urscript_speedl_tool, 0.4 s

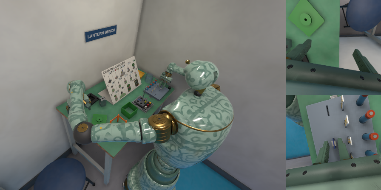R 363 860 1083, -24 91 -35, -83 0 56, 23. L -249 777 594, 0 100 1, -76 1 -64, 110. Base. Camera 923, 14 67 73, 98 -20 0

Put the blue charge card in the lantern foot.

speedl(in_tool([-0.023, 0.000, 0.048, 0.00, 0.00, 0.00]), a=5) # right
rq_move(202) # right
speedl(in_tool([0.000, 0.000, 0.000, 0.00, 0.00, 0.00]), a=5) # left
rq_move(0) # left
set_base([0.000, 0.000, 0.000])
